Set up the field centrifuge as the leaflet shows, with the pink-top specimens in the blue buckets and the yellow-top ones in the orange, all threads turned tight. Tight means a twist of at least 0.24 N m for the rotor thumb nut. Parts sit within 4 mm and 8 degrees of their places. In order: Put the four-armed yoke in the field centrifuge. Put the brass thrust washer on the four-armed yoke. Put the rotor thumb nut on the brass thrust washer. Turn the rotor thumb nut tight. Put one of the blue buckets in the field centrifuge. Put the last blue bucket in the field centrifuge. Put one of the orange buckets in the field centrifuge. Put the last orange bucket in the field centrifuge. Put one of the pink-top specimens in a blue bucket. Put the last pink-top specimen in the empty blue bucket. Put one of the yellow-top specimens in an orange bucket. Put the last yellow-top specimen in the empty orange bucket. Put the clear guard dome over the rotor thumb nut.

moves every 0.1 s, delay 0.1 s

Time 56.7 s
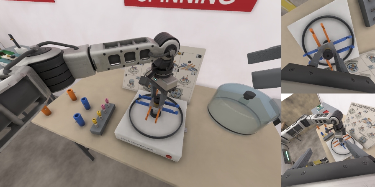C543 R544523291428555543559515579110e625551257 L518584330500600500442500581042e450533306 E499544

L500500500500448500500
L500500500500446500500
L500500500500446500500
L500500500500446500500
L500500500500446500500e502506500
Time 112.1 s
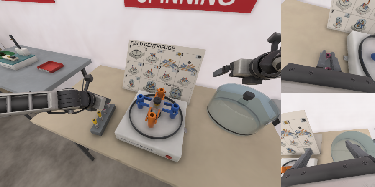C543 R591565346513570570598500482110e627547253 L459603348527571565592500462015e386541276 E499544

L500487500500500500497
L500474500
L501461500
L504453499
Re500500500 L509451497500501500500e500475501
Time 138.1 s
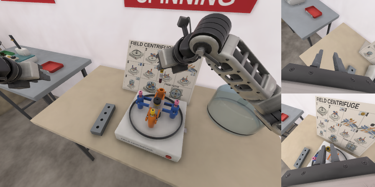C543 R522558349475571566594500535015e592559294 L404565340484571569597500523034e372527243 E499544

R501512500
hold
hold
hold
R500508500
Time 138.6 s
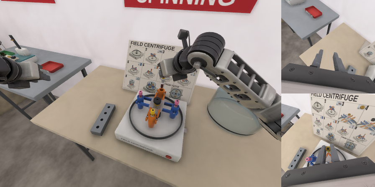C543 R524565350477571567594500534015e594562291 L404565340484571569597500523034e372527243 E499544

R501517500
R501521500
R500521500
R500522500
R500521500
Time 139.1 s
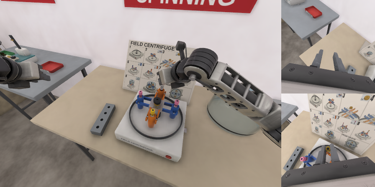C543 R524575350477571567594499534015e596567286 L404565340484571569597500523034e372527244 E499544

R500517500
R500512500
R500506500
R500502500
hold
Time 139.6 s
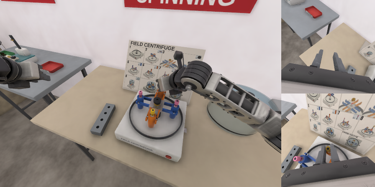C543 R524581350476571567594500534015e597569284 L404565341484571569597500523034e372527244 E499544

hold
R500502500500500500533
hold
R500500500
hold
R500494500
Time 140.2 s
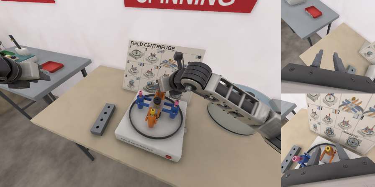C543 R524581350477571567594499534048e597570284 L404565340484571569597500523034e372527243 E499544

R500485500
R501471500
R502457500
R506449499500501500500
R512448498
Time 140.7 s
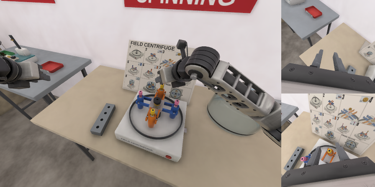C543 R524569350476570567594500534048e596564288 L404565340484571569597500523034e372527243 E499544

R519450497499502500500
R527453496499504500500
R534459495500504500500
R541466494500505500500e528474488
R547474494500506500500e533477480
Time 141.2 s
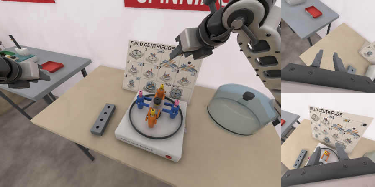C543 R537542348480571568596500529048e599551293 L404565340484571569597500523034e372527243 E499544

R552481493500506500500e530487475
R554488492500506500500e529494470
R554494492500507500500
R555498492500507500500
R555500492500506500500
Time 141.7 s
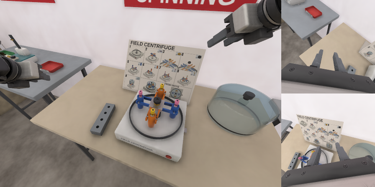C543 R565532344488571570599500517048e616543278 L404565340484571569597500523034e372527243 E499544

R555502492500506500500
R555504492500507500500
R550508492500507500500
R542511493500505500500
R536514495500504499500e506445443
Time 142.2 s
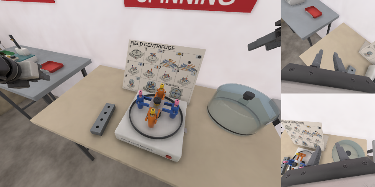C543 R594534339496571571600501505048e629536251 L404565341484571569597500523034e372527243 E499544

R534521495500504499500
R536529495500505500500
R531537495500504500500
R523542496500503500500
R514544497
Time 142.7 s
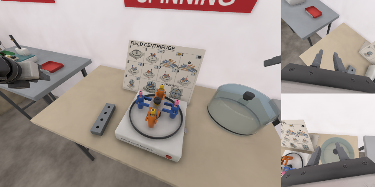C543 R613548337502571570600500497048e629514228 L404565340484571569597500523034e372527244 E499544

R508544499500501500500
R504540500
R501534500
R500521499
hold
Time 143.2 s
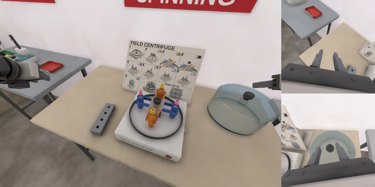C543 R618571336503571570600500496048e629514229 L404565340484571569597500523034e372527243 E499544

hold
hold
R500509507500500500512
R501519512
R501524512
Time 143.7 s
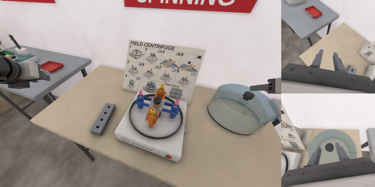C543 R618575338503571570600500496060e630518232 L404565341484571569597500523034e372527244 E499544

R500524508
R500521504
R500515501
R500508500
hold
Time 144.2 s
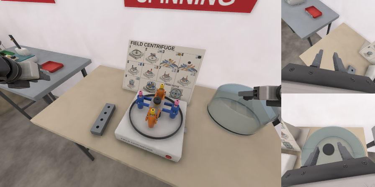C543 R618586341503571570600500496060e631523236 L404565340484571569597500523034e372527243 E499544

hold
hold
R500500500500500500460
R500500500500500500460
R500500500500500500460
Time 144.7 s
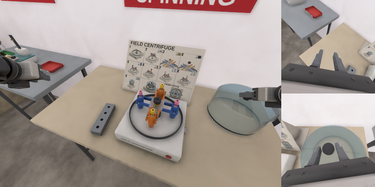C543 R618586341503571570600500496035e631523236 L404565340484571569597500523034e372527244 E499544

R500500500500500500490
R500495500500500500490
R500487500500500500490
R500471500
R500457500
R500448500
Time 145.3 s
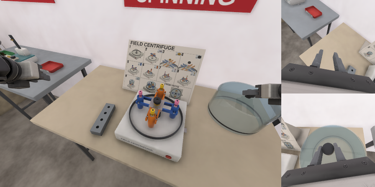C543 R618581340503572570600500496035e630521234 L404565340483571569597500523034e372527243 E499544

R500446500
R499446500
R497446501501499500500
R490449504501498500500
R480452507501496500500
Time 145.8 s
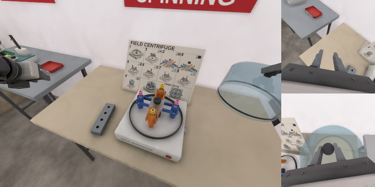C543 R617552340503572570600500496035e630518231 L404565340483571569597500523034e372527243 E499544

R469461510501493500500
R460470512501491500500e496548554
R453481514501490501500e488538557
R447488515501489500500
R445496513501488500500
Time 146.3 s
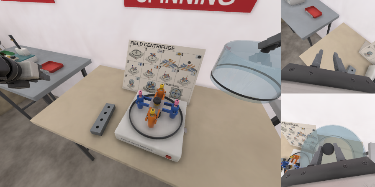C543 R600534345493571570600500510035e628537254 L404565340483571569597500524034e372527243 E499544

R445498510501488500500
R446499505501489501500
R445498500501489501500
R446499496500488500500
R447499492500488500500
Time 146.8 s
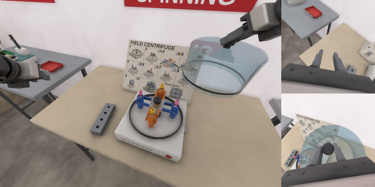C543 R570533350478571567595500531035e618543275 L404565340483571569597500523034e372527243 E499544

R448499487501489500500
R449498482501490500500
R449498480500490501500
R449499480500490501500
R450500479500489500500
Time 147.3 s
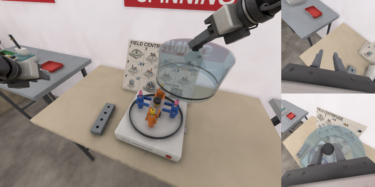C543 R541533342465571561587500549035e608543287 L404565340483571569597500524034e372527243 E499544

R451499479500489500500
R459504482500491500500
R472513488500495500500
R486515494500497500500
R496508497
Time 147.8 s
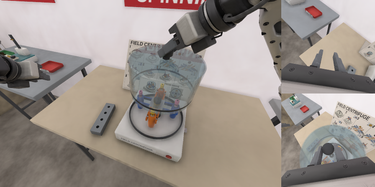C543 R518536332456571555578500563035e596544297 L404565340484571569597500523034e372527243 E499544

hold
hold
hold
R500508500
R500519500
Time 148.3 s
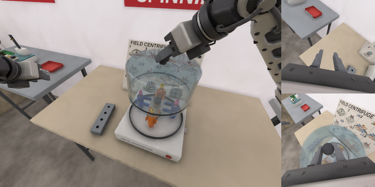C543 R517538332455571554577500564035e596545296 L404565340484571569597500523034e372527243 E499544

R501528500
R501532500499500499500
R500534499
R500533499500500500500
R500532499
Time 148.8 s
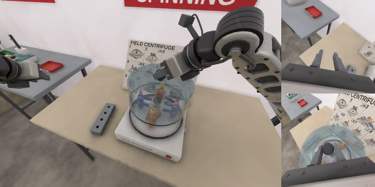C543 R517556332456572554577500564035e600554291 L404565340484571569597500523034e372527243 E499544

R501530499
R500524500
R500518500
R501512499
R501509499
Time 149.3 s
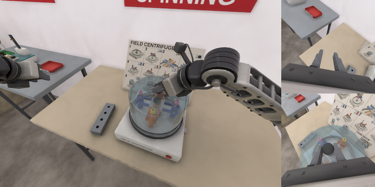C543 R517570332455572554577500564035e603562284 L404565340484571569597500523034e372527243 E499544

R500504499
hold
hold
R500502500500500500533
hold
hold
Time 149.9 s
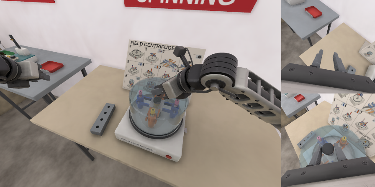C543 R517572332455571554577500564068e603563283 L404565340484571569597500523034e372527244 E499544

hold
R500495500
R500487500
R502476497
R505467492
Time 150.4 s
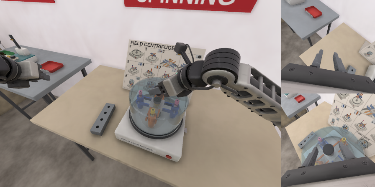C543 R517568332455572554577500564068e603562284 L404565340484571569597500523034e372527243 E499544

R512467485
R520476477
R522484474
R519489477
R513494484
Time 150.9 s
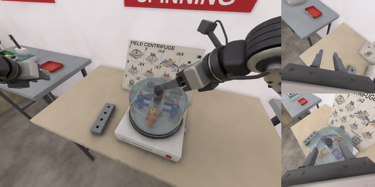C543 R525554321455571554577500564068e609554283 L404565341484571569597500523034e372527244 E499544

R505498493
hold
hold
R500500500
hold
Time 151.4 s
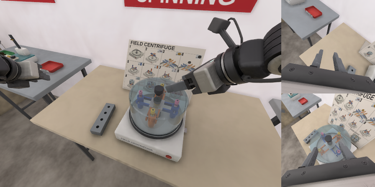C543 R528553318455571554577500564068e612552279 L404565340484571569597500523034e372527243 E499544

hold
hold
hold
hold
hold
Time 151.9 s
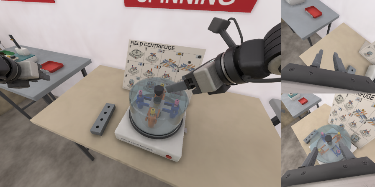C543 R528553318455571554577500564068e612552279 L404565340484571569597500523034e372527243 E499544

done
